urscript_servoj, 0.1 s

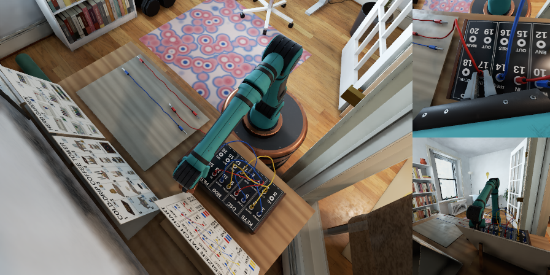R joints 2 16 97 -10 101 -16, 671 -60 84, -55 -14 -82, -26 97 0, 12. Base. Camera 1005 149 1113, -39 -23 -89, -60 79 6
servoj([0.0380, 0.2772, 1.6848, -0.1687, 1.7599, -0.2785])
rq_move(226)
set_base([0.000, 0.000, 0.0000])

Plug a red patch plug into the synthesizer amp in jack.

servoj([0.0384, 0.2771, 1.6822, -0.1691, 1.7638, -0.2795])
rq_move(192)
set_base([0.000, 0.000, 0.0001])
